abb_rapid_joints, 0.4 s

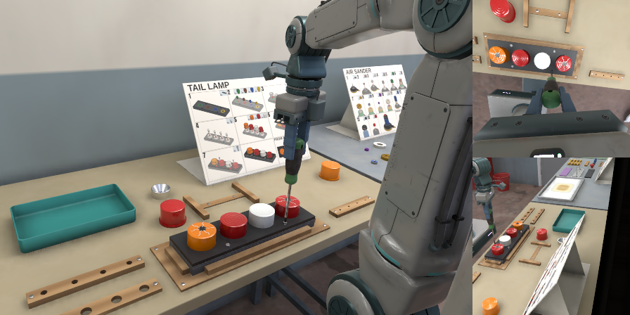R joints 13 -8 -8 114 -1 74 -32, 370 -121 1076, 0 0 -100, 21 -98 0, 31. Torso joints 431. Base. Camera -117 388 1351, 74 -55 -40, -57 -82 6
MoveAbsJ [12.6,-7.6,-7.6,114.2,-1.3,73.5,-32.3], vmax, fine, tool0;
g_MoveTo 31.1;
Set_torso [430.6];
Set_base [0.0,0.0,0.0];

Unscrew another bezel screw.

MoveAbsJ [7.8,-7.6,-12.0,115.0,-2.4,72.5,-87.1], vmax, fine, tool0;
g_MoveTo 0.4;
Set_base [0.1,0.0,0.0];
